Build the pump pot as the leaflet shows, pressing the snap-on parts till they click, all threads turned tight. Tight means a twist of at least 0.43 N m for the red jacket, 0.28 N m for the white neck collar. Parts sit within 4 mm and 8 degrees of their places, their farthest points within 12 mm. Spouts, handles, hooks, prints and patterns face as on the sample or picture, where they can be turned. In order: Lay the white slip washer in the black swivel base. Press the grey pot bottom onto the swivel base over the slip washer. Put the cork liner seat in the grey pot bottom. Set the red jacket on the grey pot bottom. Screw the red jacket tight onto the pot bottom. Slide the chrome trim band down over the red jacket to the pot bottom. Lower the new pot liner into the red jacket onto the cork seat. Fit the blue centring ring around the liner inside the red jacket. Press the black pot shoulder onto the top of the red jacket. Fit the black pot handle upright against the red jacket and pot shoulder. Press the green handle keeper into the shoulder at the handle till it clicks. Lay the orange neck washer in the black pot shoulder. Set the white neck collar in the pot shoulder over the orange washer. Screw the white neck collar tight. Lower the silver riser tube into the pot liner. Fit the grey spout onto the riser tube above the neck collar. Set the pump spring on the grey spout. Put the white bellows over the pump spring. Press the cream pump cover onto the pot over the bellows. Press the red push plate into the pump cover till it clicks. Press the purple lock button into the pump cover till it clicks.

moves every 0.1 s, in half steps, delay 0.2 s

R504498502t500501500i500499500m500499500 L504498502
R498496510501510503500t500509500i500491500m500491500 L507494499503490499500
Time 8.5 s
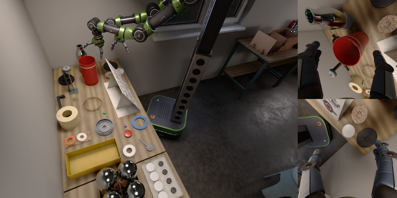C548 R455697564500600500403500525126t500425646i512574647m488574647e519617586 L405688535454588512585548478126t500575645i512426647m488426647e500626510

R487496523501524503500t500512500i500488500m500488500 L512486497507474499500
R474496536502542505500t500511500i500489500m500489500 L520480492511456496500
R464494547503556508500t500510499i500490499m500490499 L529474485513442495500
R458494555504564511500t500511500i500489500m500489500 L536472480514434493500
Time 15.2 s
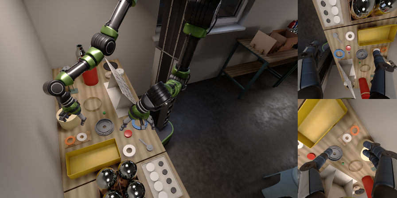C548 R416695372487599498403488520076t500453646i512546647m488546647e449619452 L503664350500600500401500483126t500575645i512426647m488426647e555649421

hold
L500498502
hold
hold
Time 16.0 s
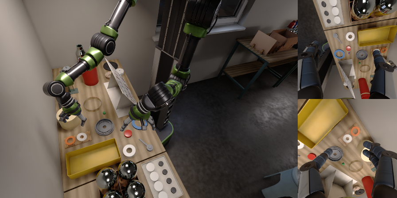C548 R416695372487599498403488520076t500453646i512546647m488546647e449619450 L503664350500600500401500483126t500575645i512426647m488426647e555649421

R500552504e498544496 L500552502e500550498
R500564502e495544492 L500564502e500554502
R502564502e495546494 L500564502e500556502
R502558504e498548496 L500558504e500556500
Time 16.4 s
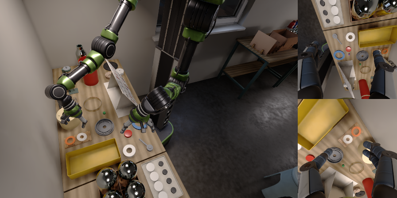C548 R416702372487599498403488520076t500453646i512546647m488546647e449624450 L503671350500600500401500483126t500575645i512426647m488426647e555655421

R502552504e498550496 L500552504e500554498
R500550504e498550498 L502548504e498554496
R500554504e498550496 L502552502e498554496
R500554502e498550496 L500554502e498554496
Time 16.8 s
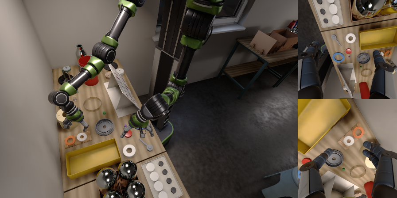C548 R416712372487599498403488520076t500453646i512546647m488546647e448633450 L503681350500600500401500483126t500575645i512426647m488426647e556664421

R500554502e498550496 L500554502e498554496
R500550502e498552498 L500552502e498554496
R502550504e498552498 L500552502e498554496
R502552504e498550498 L500552502e498554498
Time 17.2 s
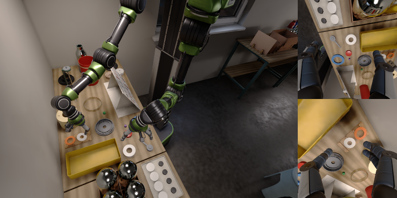C548 R416721372487599498403488520076t500453646i512546647m488546647e448641450 L503690350500600500401500483126t500575645i512426647m488426647e556673421

R502552504e498550496 L500552504e498554498
R500548504e498550498 L500550504e498554496
R500540502e500554500 L500540502e495554492
R500526502e500542500 L500526502e495540490
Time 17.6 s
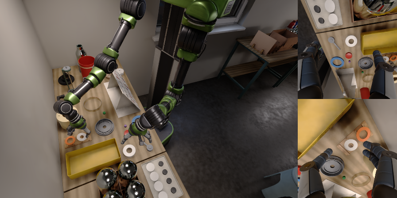C548 R416729372487599498403488520076t500453646i512546647m488546647e448651450 L503698350500600500401500483126t500575645i512426647m488426647e556682421

hold
hold
hold
hold
